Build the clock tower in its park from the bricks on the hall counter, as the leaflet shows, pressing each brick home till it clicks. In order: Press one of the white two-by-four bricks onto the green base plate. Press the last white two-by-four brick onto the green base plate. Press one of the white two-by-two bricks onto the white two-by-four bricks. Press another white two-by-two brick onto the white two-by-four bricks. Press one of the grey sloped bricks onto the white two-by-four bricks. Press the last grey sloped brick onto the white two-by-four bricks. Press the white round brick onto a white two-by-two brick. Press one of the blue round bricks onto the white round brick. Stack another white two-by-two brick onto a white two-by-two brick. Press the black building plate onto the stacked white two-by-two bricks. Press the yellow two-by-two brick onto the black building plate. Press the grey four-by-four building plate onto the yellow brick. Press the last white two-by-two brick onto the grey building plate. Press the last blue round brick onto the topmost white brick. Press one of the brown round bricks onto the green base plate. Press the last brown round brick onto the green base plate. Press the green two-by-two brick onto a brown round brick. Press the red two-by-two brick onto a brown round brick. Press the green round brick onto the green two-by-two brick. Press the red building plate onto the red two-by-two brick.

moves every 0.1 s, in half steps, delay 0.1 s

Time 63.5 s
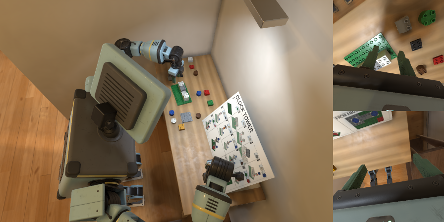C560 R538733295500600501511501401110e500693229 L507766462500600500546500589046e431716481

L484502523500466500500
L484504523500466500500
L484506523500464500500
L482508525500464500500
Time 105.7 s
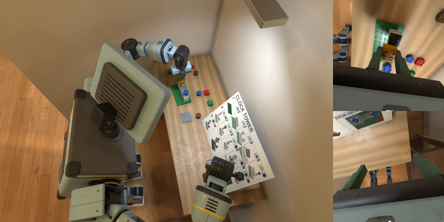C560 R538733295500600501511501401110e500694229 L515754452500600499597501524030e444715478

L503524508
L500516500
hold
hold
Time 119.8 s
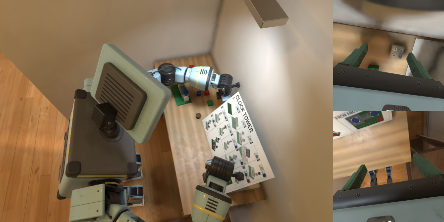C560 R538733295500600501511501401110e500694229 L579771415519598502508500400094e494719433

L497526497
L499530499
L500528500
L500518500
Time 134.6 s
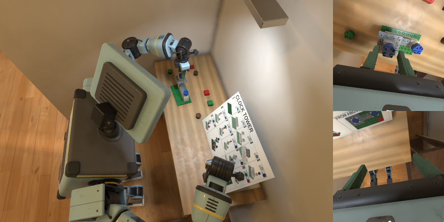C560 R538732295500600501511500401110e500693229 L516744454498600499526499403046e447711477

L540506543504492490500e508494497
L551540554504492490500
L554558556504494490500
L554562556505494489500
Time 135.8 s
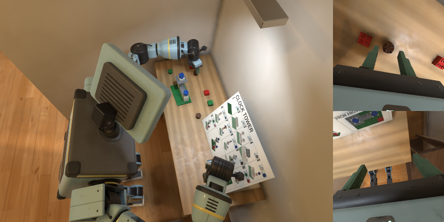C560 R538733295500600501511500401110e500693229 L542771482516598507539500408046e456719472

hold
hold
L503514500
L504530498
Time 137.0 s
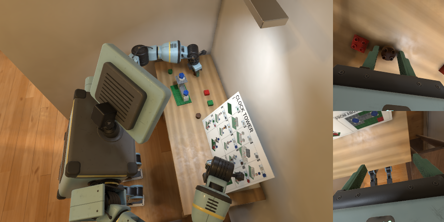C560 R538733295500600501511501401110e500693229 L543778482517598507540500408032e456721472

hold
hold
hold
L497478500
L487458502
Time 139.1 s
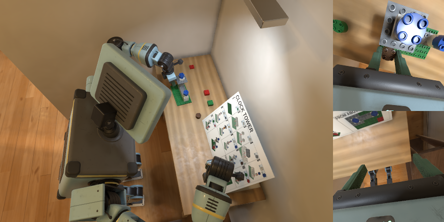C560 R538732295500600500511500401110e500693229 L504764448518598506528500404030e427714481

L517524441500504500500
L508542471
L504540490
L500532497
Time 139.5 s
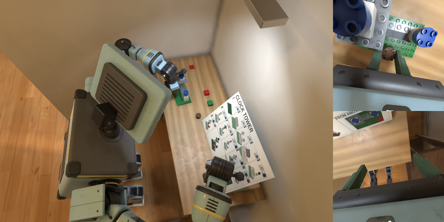C560 R538733295500600501511500401110e500694229 L507771439518598505526501403030e434717480

L500516500
hold
hold
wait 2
L501506501
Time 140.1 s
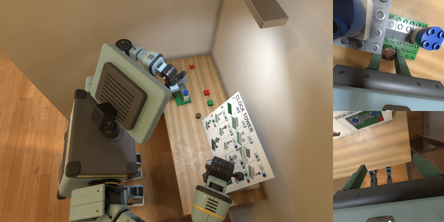C560 R538733295500600501511500401110e500694229 L507773439518598505526500403030e433717480

L501510501
L503510500
L501510499
L500510500
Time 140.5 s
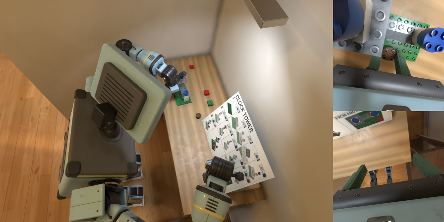C560 R538733295500600501511500401110e500694229 L507775440518598505526500403030e434718480

L499512501
L499518501
L499522501
hold
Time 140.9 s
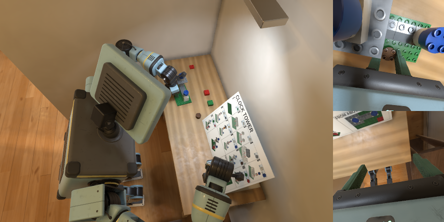C560 R538732294500600501511501401110e500694229 L507776440519598505526500403030e433718480

hold
L500510500
L500504500499502501513
L500502500
hold
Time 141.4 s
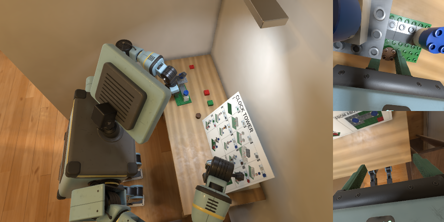C560 R538733295500600501511500401110e500694229 L507776439519598505525500403043e433718480

hold
L499496499
L499478499
L501460496500500500503
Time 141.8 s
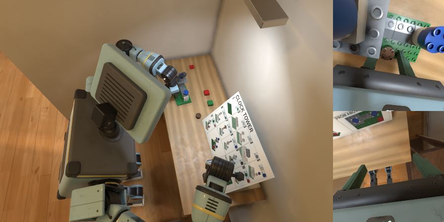C560 R538733295500600501511500401110e500694229 L507774439519598505525500403043e433718480

L508458469502506504500
L516468439500512508500
L526482417499516510500e584506475
L530492410502518510500e597502464
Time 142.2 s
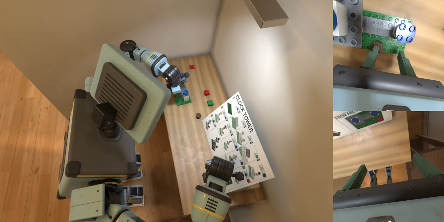C560 R538732295500600500511500401110e500693229 L511767428514599503518501402046e445718477

L538498410502518510500
L551500416499518510500
L566498427499518510500
L576498440499518510500
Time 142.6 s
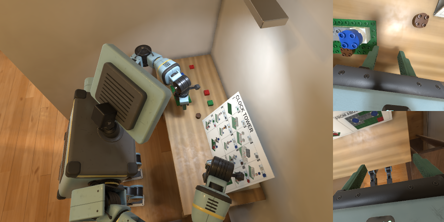C560 R538732295500600500511500401110e500694229 L520767411508600502505502400046e462719469

L578502449497518509500
L572508458499516507500
L553518473499512504500
L533524485499510501500
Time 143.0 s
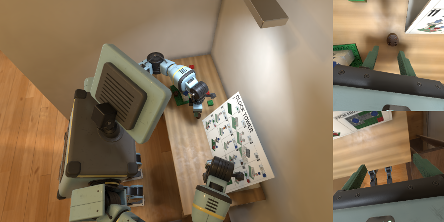C560 R538733295500600500511500401110e500694229 L537769400500600500491500400046e481721453

L517518494
hold
L500500500500500500500
hold
L500502500
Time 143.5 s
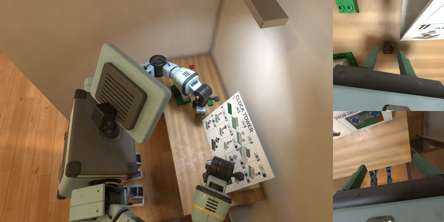C560 R538733295500600501511500401110e500694229 L539771399500600500489500401046e482722451

L500516503
L500530503
L499532501
L500528500
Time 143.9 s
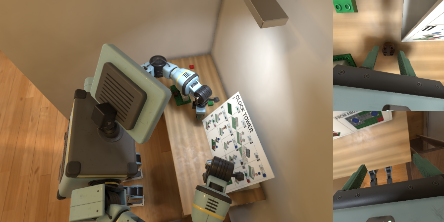C560 R538733295500600501511501401110e500694229 L539775399500600500489500401046e482724451

L500516500
L500506500
hold
L500500500500500500460
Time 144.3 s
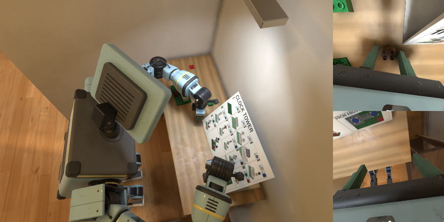C560 R538733295500600501511501401110e500694229 L539778399500600500489500401046e482725451

L500500500500500500460
L500500500500500500462
hold
hold
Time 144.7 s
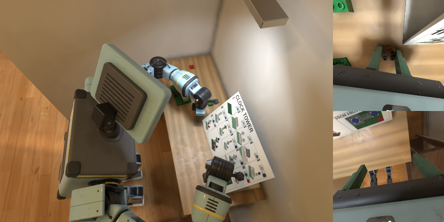C560 R538733295500600501511501401110e500694229 L539778399500600500489500401030e482725451

hold
L496476502
L486456503500498500500
L451460509500496500500
L416476520500494500500
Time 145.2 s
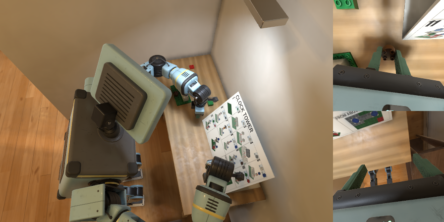C560 R538733295500600501511501401110e500694229 L536772400500600500490500400030e481723452

L405486537499492501500e435488563
L411490557499492501500
L434492573499492501500
L456496582500492503500
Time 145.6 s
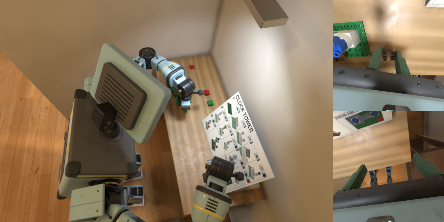C560 R538733295500600501511501401110e500694229 L516769412501600500497500400030e463720468

L473504573501494501500
L482516554500496500500
L492526529
L498528511501498501500
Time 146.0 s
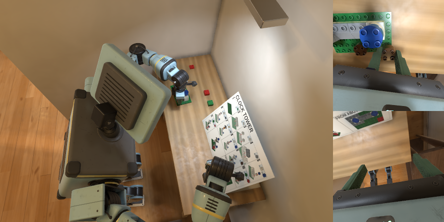C560 R538733295500600501511501401110e500694229 L511772424500600499500499400030e453720474

hold
L501504499
hold
hold
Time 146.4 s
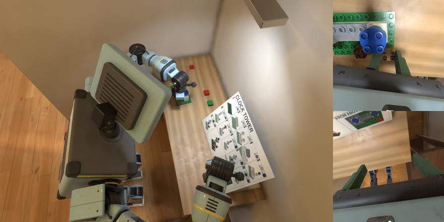C560 R538733295500600501511500401110e500694229 L511774424500600500501500400030e453721474

L499504501
L497506503
hold
L500502500
hold
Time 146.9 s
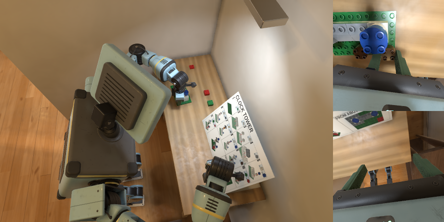C560 R538733295500600501511500401110e500694229 L511775424500600500501500400030e452721474

hold
L500504500
L500508500
L500512500
L500512500
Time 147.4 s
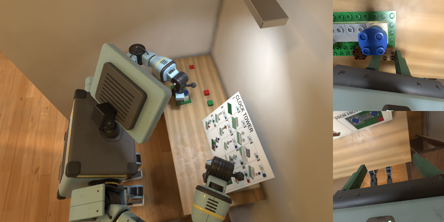C560 R538733295500600501511500401110e500694229 L511776424500600500501500400030e452722474

L500518500
L500522500
hold
hold
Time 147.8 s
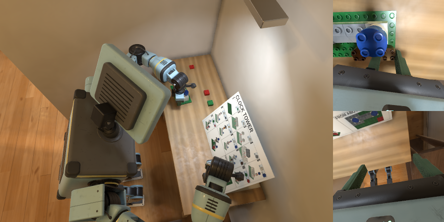C560 R537732294500600501511501401110e500694229 L511776424500600500501500400030e452722474

L500510500
L500502500500500500513
hold
hold
hold
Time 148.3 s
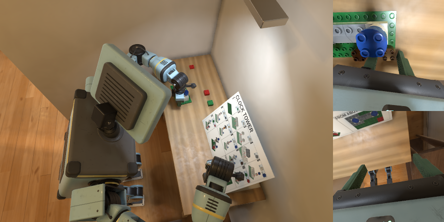C560 R538733295500600501511500401110e500694229 L511777424500600500500500400043e452722474

L500494500
L500478500
L500456500500500500503
L500432500500498500500e500474503
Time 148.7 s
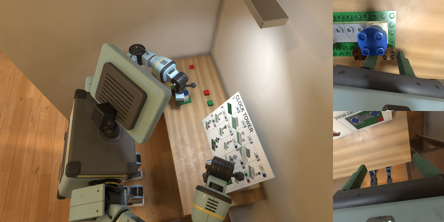C560 R538733295500600501511500401110e500694229 L511775424500600500500500400043e452721474

L503416500500496500500e510466498
L521416498500494500500
L544426497499494501500
L572448496500494500500
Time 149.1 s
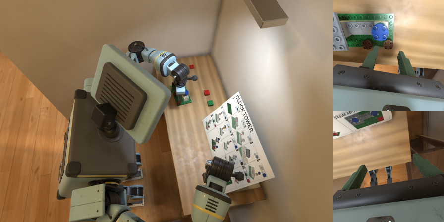C560 R538733295500600501511500401110e500694229 L514756424500600500504500400046e457714472

L589474493500496500500
L597490493500496500500
L599496494501494499500
L600500495501494499500
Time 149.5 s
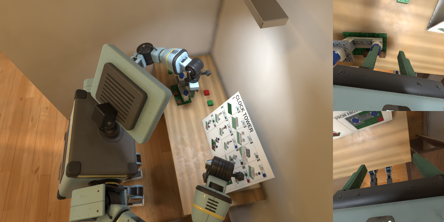C560 R538733295500600500511500401110e500694229 L534750423499600499508500400046e472713462

L599506494501494499500e565486437
L590528494501494499500
L578548496501494499500
L554572498501496499500
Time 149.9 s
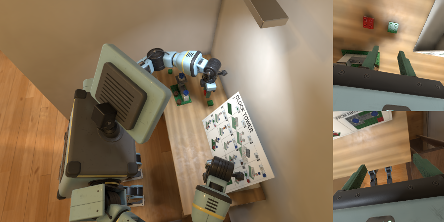C560 R538733295500600500511500401110e500694229 L554754421499600499512500401046e485712448

L528580499503496497500
L510572501501496499500
L501552501
L499528501
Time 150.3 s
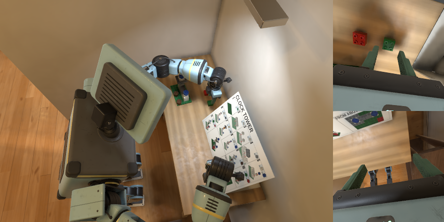C560 R538733295500600500511500401110e500694229 L559769421499600500515500401046e487719446

hold
L501500501
hold
L501504499
L501516499
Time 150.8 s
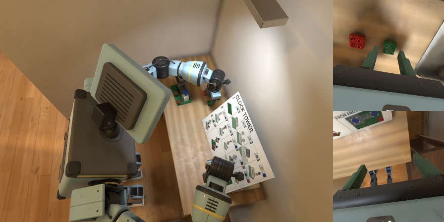C560 R538733295500600501511501401110e500694229 L559771421499600500515500401046e487719446

L500528500
L500532500
L500530500
L500516500
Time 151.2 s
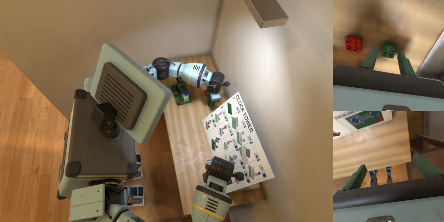C560 R538733295500600501511500401110e500694229 L559777421499600500515500401046e487722445

L500504500
hold
L500500500500500500460
L500500500500500500460
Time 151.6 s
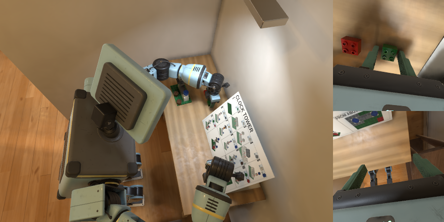C560 R538733295500600501511501401110e500694229 L560778421500600500515500401046e487723445

L500500500500500500461
hold
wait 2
L493480502
L484460502
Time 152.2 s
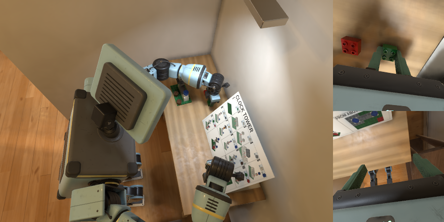C560 R538733295500600501511501401110e500694229 L559778421499600500515500401030e486722446

L465450505499498501500
L444448510
L434448515499498501500
L430450514499498501500
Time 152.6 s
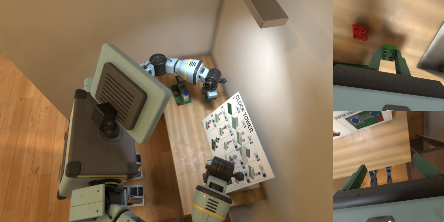C560 R538733295500600501511501401110e500694229 L550766423500600500516500401030e479718456

L431448512500498500500
L434448512501496499500
L430452514500494500500
L425458515499492501500
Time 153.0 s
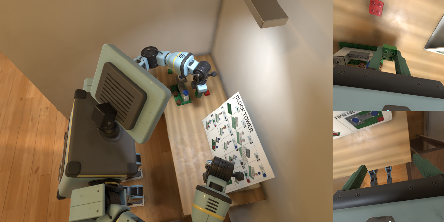C560 R538733295500600501511501401110e500694229 L535755426501600501519500402030e468714465

L421476517499490501500
L417496518497492503500
L420520521497496503500
L426536524499496501500
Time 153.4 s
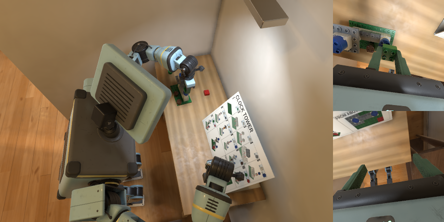C560 R538733295500600501511501401110e500694229 L518751430500600500525500403030e454714474

L437546526
L451550531
L478548535
L504540534501500501500
